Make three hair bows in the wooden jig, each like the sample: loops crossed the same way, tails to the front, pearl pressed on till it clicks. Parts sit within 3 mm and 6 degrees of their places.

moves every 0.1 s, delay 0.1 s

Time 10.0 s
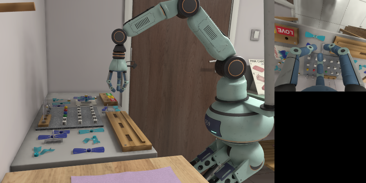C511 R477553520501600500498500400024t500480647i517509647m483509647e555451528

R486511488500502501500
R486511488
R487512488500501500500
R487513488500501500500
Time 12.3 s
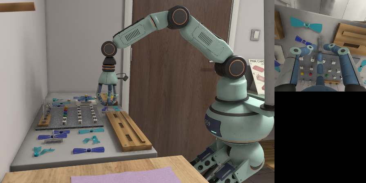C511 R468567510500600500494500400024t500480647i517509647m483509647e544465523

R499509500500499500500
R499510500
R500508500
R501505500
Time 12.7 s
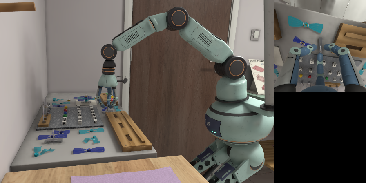C511 R467571510500600500496500400024t500480647i517509647m483509647e543466523

R500502500
hold
hold
Rt500505500i495498500m505498500
hold
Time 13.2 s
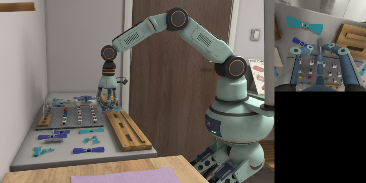C511 R467572510500600500496500400023t500480647i517509647m483509647e542467523

Rt500505500i495497500m505497500
Rt500505500i495497500m505497500
Rt500505500i495497500m505497500
Rt500505500i495497500m505497500
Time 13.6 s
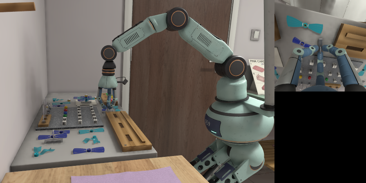C511 R467572510500600500496500400010t500487647i511506647m489506647e542467523

Rt500505500i495497499m505497499
Rt500505500i495497499m505497499
Rt500505500
Rt500502499i496498498m504498498
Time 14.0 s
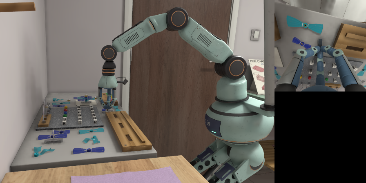C511 R467572510500600500496500400000t500492647i507504647m493504647e542467523

Rt500503498i495497497m505497497
Ri495497496
Rt500503498
Ri496498497
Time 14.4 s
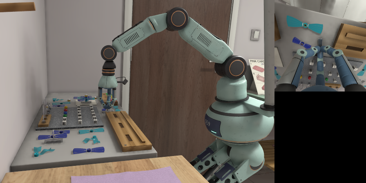C511 R467572510500600500496500400000t500492647i506504647m494504647e542467523

R500498500
R500494499500499500500
R501486498500497500500
R502479496500496500500
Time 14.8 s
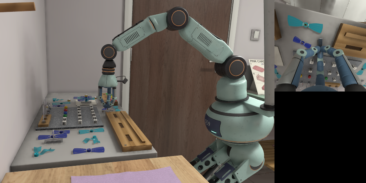C511 R467570510500600500497500400000t500492647i507504646m494504647e543466523

R503477491500494500500
R505480485500492500500
R507486478500490500500
R509490471500489500500
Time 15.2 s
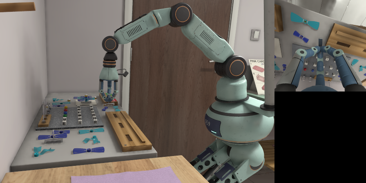C511 R469561505500600500507500400000t500492647i507504646m494504647e546462521

R511495463500485500500
R514498456500480500500
R517500447500474500500
R519501440500470500500
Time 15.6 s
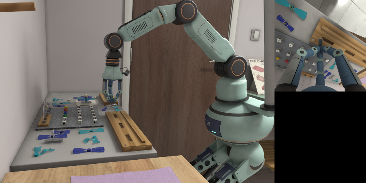C511 R475559488500600500532500405000t500492647i507504646m494504647e550460515

R520501437500467500500
R519500439499467500500
R519500439499468499500
R520500438500469499500
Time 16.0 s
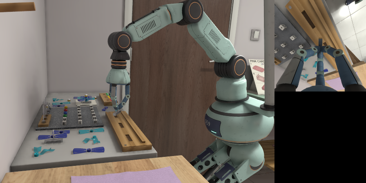C511 R484559462500600500573500431000t500492647i507504646m494504647e553461504

R519500441500472500500
R516500449499477500500
R514501456499482500500t500503498i497498498
R511502463499487500500
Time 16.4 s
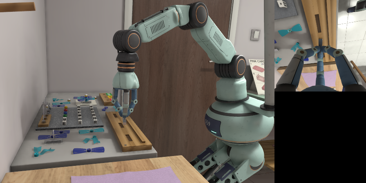C511 R493559438500600500593500465000t500492647i507504646m494504647e555467492

R510505470500491500500
R507507478500494500500
R504507488
R501507496
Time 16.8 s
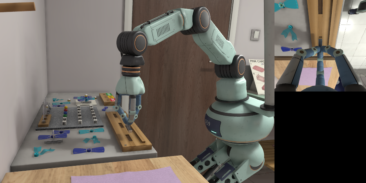C511 R497561427500600501597500477000t500492646i507504646m494504647e556472485

hold
hold
R500500500
hold
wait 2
